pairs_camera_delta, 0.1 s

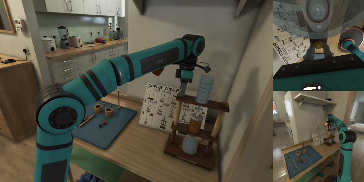R 224 7 716, -4 90 44, -21 42 -88, 27. Base. Camera 676, 4 -90 -44

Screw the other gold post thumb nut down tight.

position x=-1 y=-1 z=+0 rotation rx=-0.5 ry=+10.3 rz=+5.1 grip=-8 | base forward=+0 left=+0 turn_left=+0.0
